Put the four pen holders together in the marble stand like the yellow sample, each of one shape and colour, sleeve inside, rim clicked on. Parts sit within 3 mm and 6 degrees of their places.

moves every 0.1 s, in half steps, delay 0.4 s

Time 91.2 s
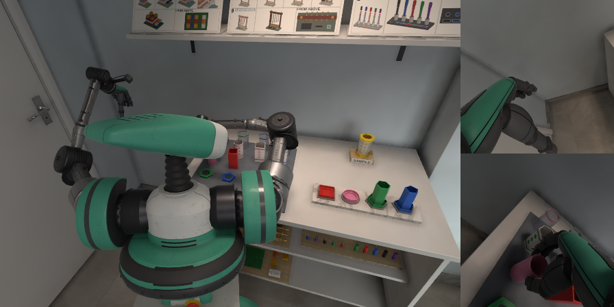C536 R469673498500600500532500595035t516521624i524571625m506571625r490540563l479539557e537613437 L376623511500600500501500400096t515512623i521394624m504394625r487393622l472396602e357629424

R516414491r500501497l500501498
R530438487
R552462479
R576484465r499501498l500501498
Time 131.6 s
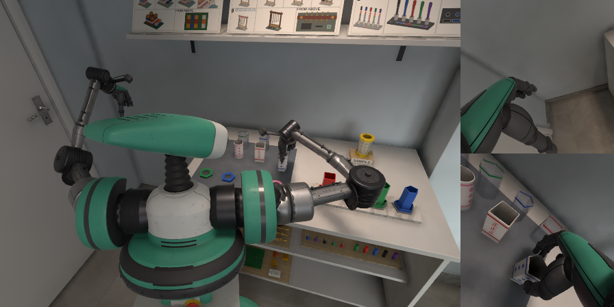C536 R550675482500600500520500598051t515514624i523581626m507580625r490540566l479539559e587631383 L376623511500600500501500400096t515512623i521394624m504394625r487393622l472396602e357629424

Ri500495500m500495500
Rt500504500i500494500m500495500
Rt500504500i500494500m500495500
Rt500504500i500494500m500495500
Rt500499500i500494500m500499500
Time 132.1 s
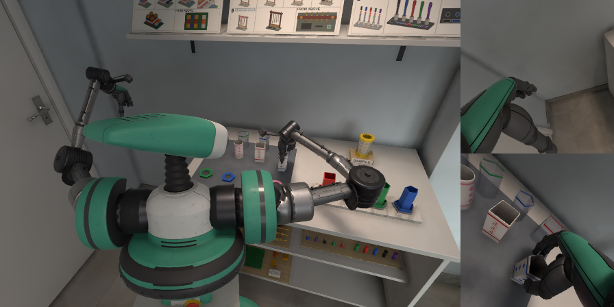C536 R550675482500600500520500598045t515517624i523577626m507576625r490540566l479539559e587631383 L376623510500600500501500400096t515512623i521394624m504394625r487393622l472396602e357629424

R500500497t500504499i500498499m500499499
Rt500509499i500497499m500497499r500500498l500500498
Rt501513498i500497499m500496499r500500497
R500496500t501509499m500497499l501500497
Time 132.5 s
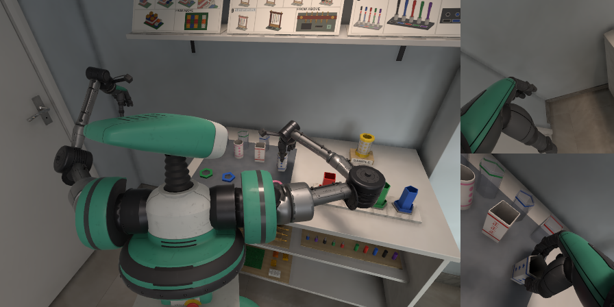C536 R550675482500600500520500598038t515519625i523572626m507572626r490540566l479539559e587631383 L376623510500600500501500400096t515512623i521394624m504394625r487393622l472396602e357629424

R503480498i499495499m500495499r500500497
R508458497r500500497l501501497
R511434494t500508499
R514420492t500509498r500500497l500500498
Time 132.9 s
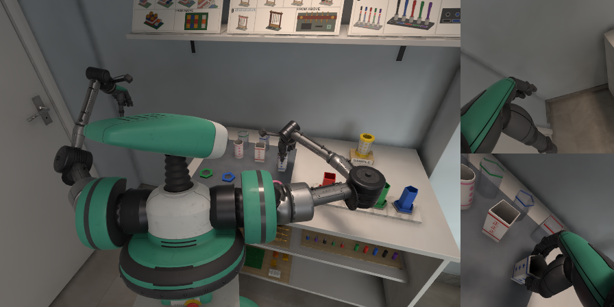C536 R550675482500600500520500598036t515521624i524571626m507572625r490540564l479539558e587631383 L376623510500600500501500400096t515512623i521394624m504394625r487393622l472396602e357629424

R524428485l500500498
R538444477t501510498r500501497l500500498
R561460461500502500500i499495499l500501498
R580468450m500495498r500501498
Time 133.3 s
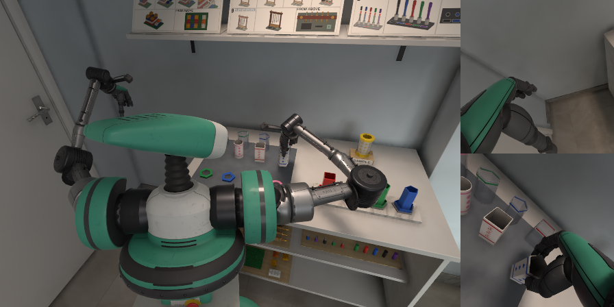C536 R552665481500600500520500598036t515520625i524571625m507571625r490540561l479540555e587630383 L376623510500600500501500400096t515512623i521394624m504394625r487393622l472396602e357629424

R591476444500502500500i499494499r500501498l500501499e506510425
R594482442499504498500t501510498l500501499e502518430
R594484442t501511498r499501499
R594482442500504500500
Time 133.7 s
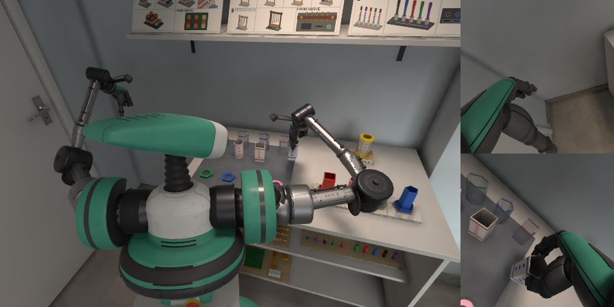C536 R561654474500600500521500598035t515520624i524571625m507571625r490541558l479540552e588629377 L376623511500600500501500400096t515512623i521394624m504394625r487393622l472396602e357629424

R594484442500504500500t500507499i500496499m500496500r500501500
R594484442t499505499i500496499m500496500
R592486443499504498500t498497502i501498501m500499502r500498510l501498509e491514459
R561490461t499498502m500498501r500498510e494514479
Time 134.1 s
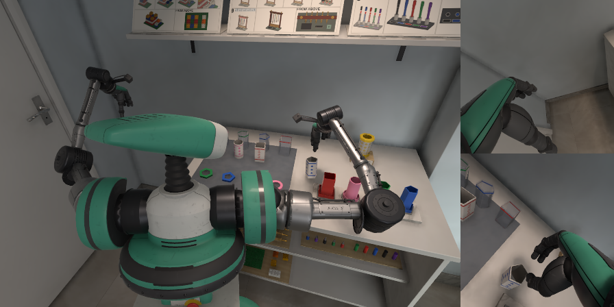C536 R580650462500600500523500597023t516528623i523566625m507567624r490542556l478541551e588632362 L376623511500600500501500400096t515512623i521394624m504394625r487393622l472396602e357629424

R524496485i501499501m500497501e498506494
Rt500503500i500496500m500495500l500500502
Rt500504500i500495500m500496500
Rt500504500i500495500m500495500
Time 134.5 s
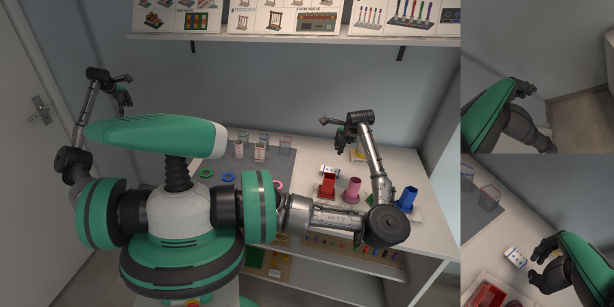C536 R599647449500600501526499597017t515531623i523563625m507564625r490541561l479540555e586634351 L376623510500600500501500400096t515512623i521394624m504394625r487393622l472396602e357629424

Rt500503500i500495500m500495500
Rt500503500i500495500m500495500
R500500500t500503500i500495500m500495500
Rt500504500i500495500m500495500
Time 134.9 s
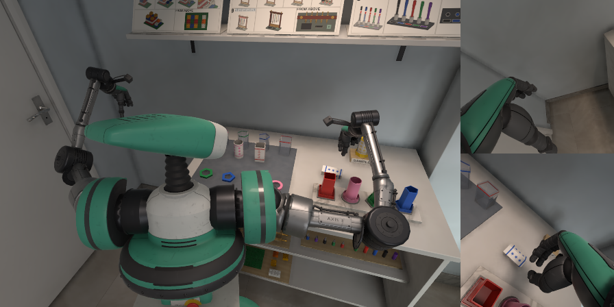C536 R600647449500600500526500597011t515533624i524559625m507560625r490540566l479539560e586635350 L376623511500600500501500400096t515512623i521394624m504394625r487393622l472396602e357629424

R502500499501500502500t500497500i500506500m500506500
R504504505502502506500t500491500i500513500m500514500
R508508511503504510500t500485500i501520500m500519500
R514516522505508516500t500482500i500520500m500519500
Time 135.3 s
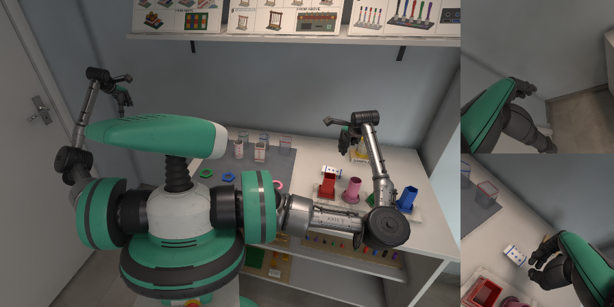C536 R600647449500600500526500597002t515536624i524553626m507553625r490540566l479539560e586635350 L376623511500600500501500400096t515512623i521394624m504394625r487393622l472396602e357629424

R520524530508510521500t500481500i500519500m500518500
R523530533511512527500t500482500i499517500m500517500
R524530535510514530500
R524532535510514530500
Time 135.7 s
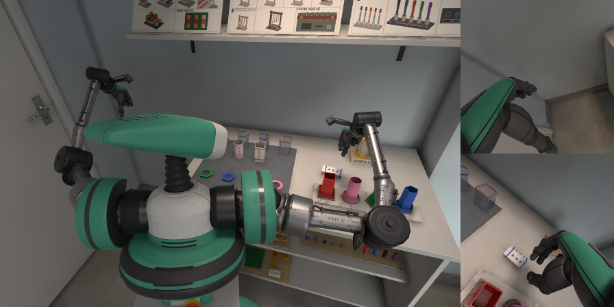C536 R601648450495600502528500596026t515527624i524567626m507568625r490540566l479539560e586635350 L376623510500600500501500400096t515512623i521394624m504394625r487393622l472396602e357629424

R523534533512514529500t500498500
R522538529512514529500
R520546523511512524500
R517562512505506514500
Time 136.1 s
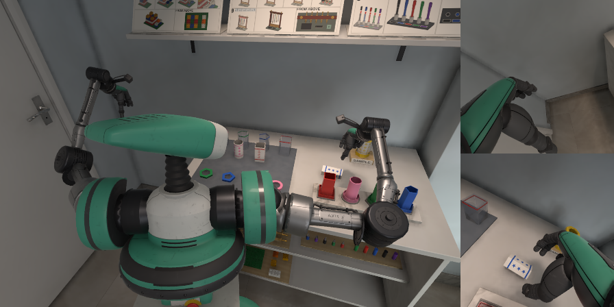C536 R605654458476597510536499593064t515507624i524587626m507587625r490540566l479539560e586635353 L376623510500600500501500400096t515512623i521394624m504394625r487393622l472396602e357629424

R514574505e501508502
R510562500e500508500
R506542498e499508496
R503520498
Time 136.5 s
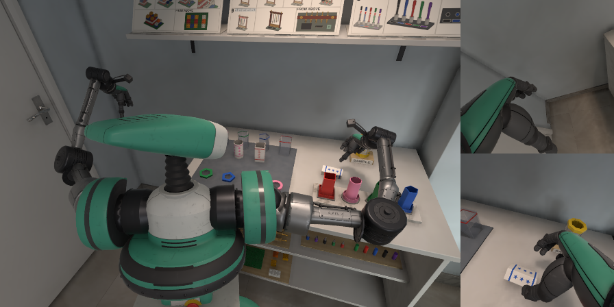C536 R609663464460589520544500590066t515506624i524587626m507587625r490540566l479539560e587635356 L376623510500600500501500400096t515512623i521394624m504394625r487393622l472396602e357629424

hold
hold
hold
hold
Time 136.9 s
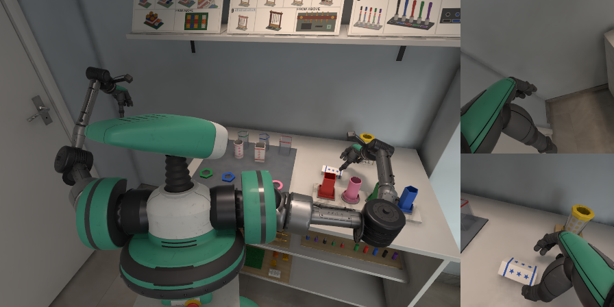C536 R611675464459589520544500590066t515506624i524587626m507587625r490540566l479539560e587636356 L376623511500600500501500400096t515512623i521394624m504394625r487393622l472396602e357629424

R496518501
R491536504
R489544506
R489542506
R491538504
R494532502
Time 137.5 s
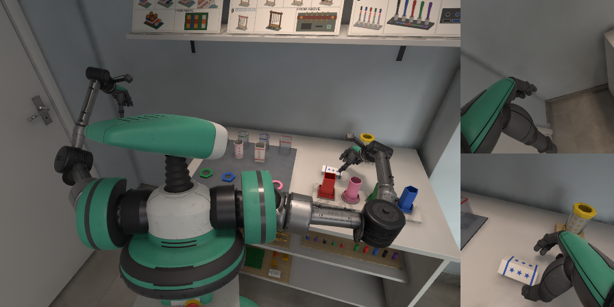C536 R610678464459589520544500590066t515506624i524588626m507587625r490540566l479539560e587637356 L376623510500600500501500400096t515512623i521394624m504394625r487393622l472396602e357629424

R496518501501500502500
R497506500
hold
Rt500504500i500498500m500497500
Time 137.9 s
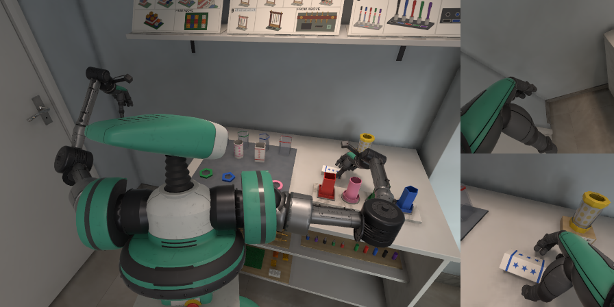C536 R608686466459589520544500590066t515506624i524588626m507587625r490540566l479539560e587637356 L376623510500600500501500400096t515512623i521394624m504394625r487393622l472396602e357629424

Rt500506500i500496500m500495500
hold
Rt500505500i500496500m500495500
Rt500504500i500496500m500495500
Rt500504500i500495500m500495500
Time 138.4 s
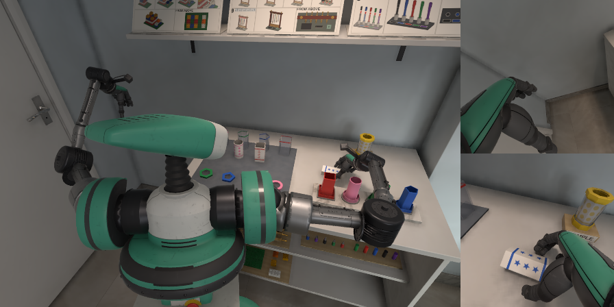C536 R608688466459589520544500590065t515507624i524587626m507587625r490540566l479539560e587637356 L376623510500600500501500400096t515512623i521394624m504394625r487393622l472396602e357629424

Rt500504500i500496500m500495500
Rt500504500i500495500m500495500
Rt500504500i500495500m500495500
Rt500504500i500494500m500495500
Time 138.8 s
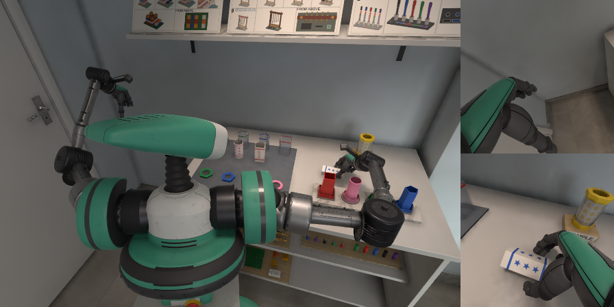C536 R608688466459589520544500590053t515513624i523582626m507581625r490540566l479539560e587637356 L376623510500600500501500400096t515512623i521394624m504394625r487393622l472396602e357629424

Rt500499500i500499500m500495500
Rt500502500i500498500m500499500
Rt500509499i500496499m500498499r500500498l500500499
Rt501515497i500493498m500496498r500500497l500500497
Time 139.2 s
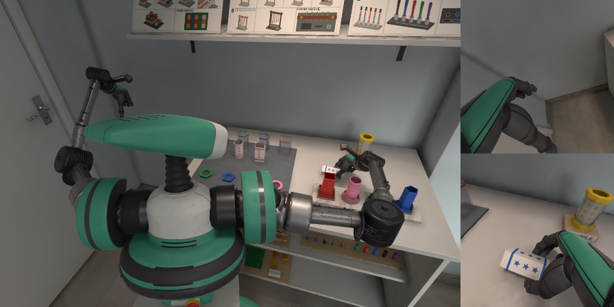C536 R608688466459589520544500590043t515517624i523577626m507575625r490540566l479539560e587637356 L376623510500600500501500400096t515512623i521394624m504394625r487393622l472396602e357629424

R502496499t501515497m499494498l501500497
R502482499t501515497i499492498m499493498r500500497
R500466500499500498500t501514498i499491499r500500497l501501498
R498456504497500492500m500493498l501500498
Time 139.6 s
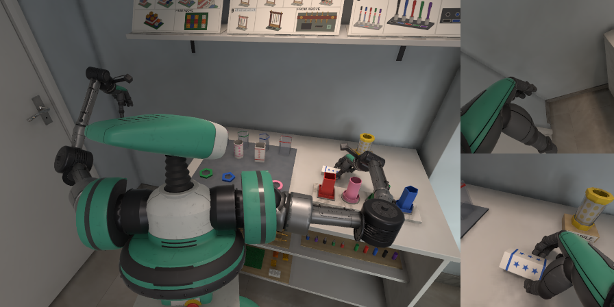C536 R608688466459589520544500590042t515517625i524575626m507573626r490540566l479539559e587637356 L376623510500600500501500400096t515512623i521394624m504394625r487393622l472396602e357629424

R498456507493500488500r500500497l500500498
R496468508489500478500i499492499l500500498
R496482508484502472500
R494488509481502469500r500501497l500501498
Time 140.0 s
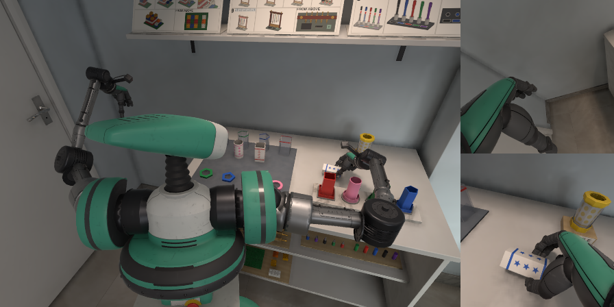C536 R608685466459589520544500590039t515520624i524574625m506572625r490540562l479539556e587636356 L376623510500600500501500400096t515512623i521394624m504394625r487393622l472396602e357629424

R494490509483502468500
R494490509483502468500
R494492509483502468500r499501499l500501499
R494492509482502466500
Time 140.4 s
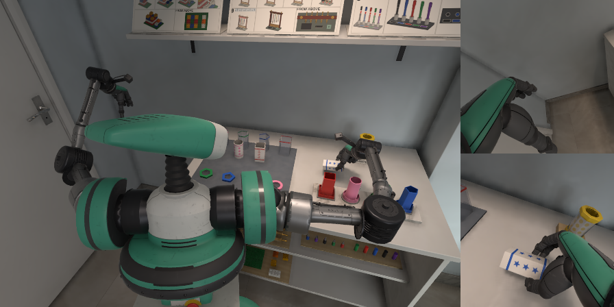C536 R608678467472595513545501589039t515519624i524574625m506572625r490540559l479540554e587634358 L376623510500600500501500400096t515512623i521394624m504394625r487393622l472396602e357629424

R494492509480502467500
R496492511481502469500r500501499l500501499
R496494511483502468500
R494494509483502468500
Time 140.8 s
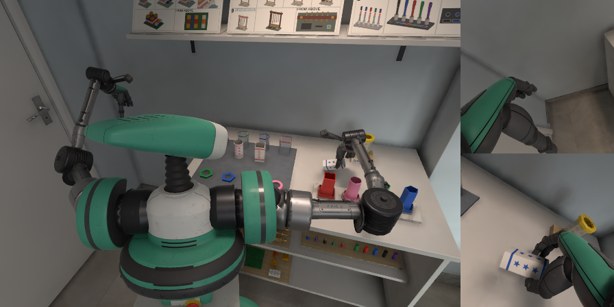C536 R608676468495600500547502588039t515519624i523574625m506572625r490541557l479541552e588633363 L376623510500600500501500400096t515512623i521394624m504394625r487393622l472396602e357629424

R494492509482502466500
R497494510482504466500
R497496510483504468500
R497496510481502469500
